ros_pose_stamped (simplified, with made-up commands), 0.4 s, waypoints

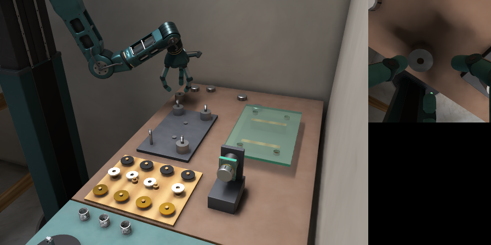R 403 210 71, 3 0 -100, 13 -99 0, 62, tips 0 -39 152, 34 20 152, -34 20 152. Base. Camera 872 -921 619, -32 80 -51, 93 35 -3
pose: {position: {x: 0.4027, y: 0.2096, z: 0.0710}, orientation: {x: -0.998, y: -0.064, z: -0.014, w: 0.001}}
gripper: {position: 0.0618}
thumb: {thumb_x: 0.0000, thumb_y: -0.0392, thumb_z: 0.1519}
index: {index_x: 0.0339, index_y: 0.0196, index_z: 0.1522}
middle: {middle_x: -0.0341, middle_y: 0.0197, middle_z: 0.1524}
base: {forward: 0.0000, left: 0.0000, turn_left: 0.000}

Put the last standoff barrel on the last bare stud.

pose: {position: {x: 0.3970, y: 0.2246, z: 0.0610}, orientation: {x: -0.997, y: -0.078, z: -0.001, w: 0.000}}
gripper: {position: 0.0621}
thumb: {thumb_x: 0.0000, thumb_y: -0.0379, thumb_z: 0.1519}
index: {index_x: 0.0339, index_y: 0.0194, index_z: 0.1519}
middle: {middle_x: -0.0335, middle_y: 0.0196, middle_z: 0.1523}
base: {forward: 0.0001, left: 0.0000, turn_left: 0.000}
